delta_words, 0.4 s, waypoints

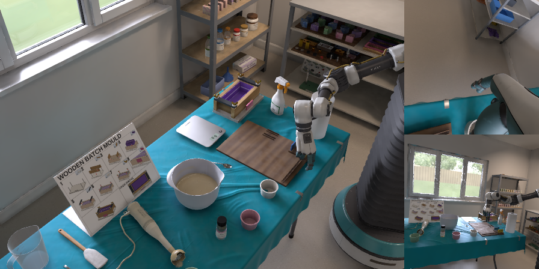R 433 1216 1212, -4 97 24, 23 24 -94, 96, tips 15 -12 123, 23 106 124, 6 106 125, -10 40 66, -21 39 59. Base. Camera 1434, 0 67 74, 100 0 0

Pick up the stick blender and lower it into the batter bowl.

R right 0 tipaway 0t500500500i499499500m500500500r500500499l500500500 B569487471
